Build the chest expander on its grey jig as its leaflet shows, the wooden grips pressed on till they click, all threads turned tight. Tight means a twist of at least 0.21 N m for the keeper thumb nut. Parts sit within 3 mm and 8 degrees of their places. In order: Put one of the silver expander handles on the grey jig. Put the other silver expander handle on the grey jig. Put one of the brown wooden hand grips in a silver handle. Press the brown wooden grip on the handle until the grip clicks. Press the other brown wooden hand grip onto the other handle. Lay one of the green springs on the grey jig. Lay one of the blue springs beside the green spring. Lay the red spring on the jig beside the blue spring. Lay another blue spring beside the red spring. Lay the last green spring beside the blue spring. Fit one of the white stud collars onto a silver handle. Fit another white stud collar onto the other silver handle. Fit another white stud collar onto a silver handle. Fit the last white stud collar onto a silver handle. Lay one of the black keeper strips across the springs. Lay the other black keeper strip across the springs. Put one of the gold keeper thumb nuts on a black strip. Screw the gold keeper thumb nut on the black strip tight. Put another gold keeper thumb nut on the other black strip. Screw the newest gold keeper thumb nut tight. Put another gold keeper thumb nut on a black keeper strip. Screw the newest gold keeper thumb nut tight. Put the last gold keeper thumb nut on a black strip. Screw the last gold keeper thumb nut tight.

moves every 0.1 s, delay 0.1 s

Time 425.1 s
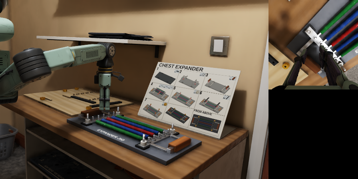C510 R470569524502600501506501400038e422520445

R476500550500513501500e523497527
R476501548500513501500e524502528
R477505549501513501500e524502531
R477508549501513500500e525506534
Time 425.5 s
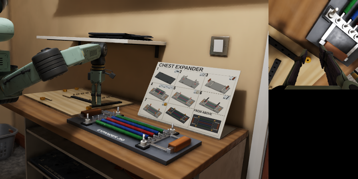C510 R459569545501600500486500401038e432519457

R476508550500513500500e524503538
R476508549500513501500e523505541
R476506550501514501500e521506544
R477504549501513500500e516501545
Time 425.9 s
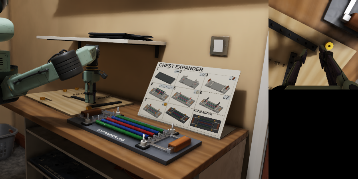C510 R447573567500600500467500406038e441521475

R477501548500513500500e514501547
R477500549500513500500e513506550
R479500546501513500500
R480499541501513500500
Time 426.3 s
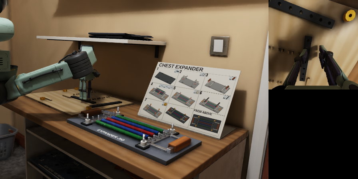C510 R436573588500600499449499414038e447522496

R485498530501510500500
R491499519501507500500
R497500508500504500500
R499499502
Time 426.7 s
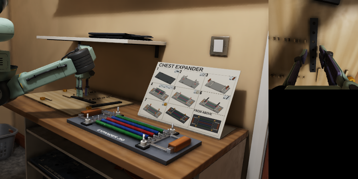C510 R430573599500600500437500422038e446519510

hold
hold
R500508499501500500500
R499515498
